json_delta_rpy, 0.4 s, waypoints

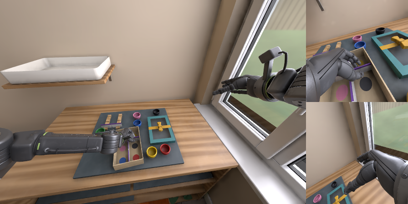R 427 -290 385, 64 49 -59, 61 -79 0, 81, tips 13 -10 103, 18 89 104, 3 90 105, -11 90 102, -24 88 86. L 508 56 44, 11 -43 -89, -98 -20 -2, 19, tips 13 -24 104, 20 -56 105, 5 -55 105, -9 -34 51, -18 -33 47. Base. Camera 140 -12 553, 81 -11 -58, -13 -99 0

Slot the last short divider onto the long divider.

{"right": {"position": {"x": -0.1, "y": 0.0, "z": 0.0}, "rotation": {"roll": 0.0, "pitch": -0.1, "yaw": 0.0}}, "left": {"position": {"x": 0.5, "y": 0.5, "z": 3.9}, "thumb": {"thumb_x": 0.0, "thumb_y": -0.3, "thumb_z": 0.0}, "index": {"index_x": 0.0, "index_y": 0.9, "index_z": 0.0}, "middle": {"middle_x": 0.0, "middle_y": -0.1, "middle_z": 0.0}, "ring": {"ring_x": 0.0, "ring_y": 0.1, "ring_z": 4.1}, "little": {"little_x": 0.4, "little_y": 0.4, "little_z": 2.7}}}
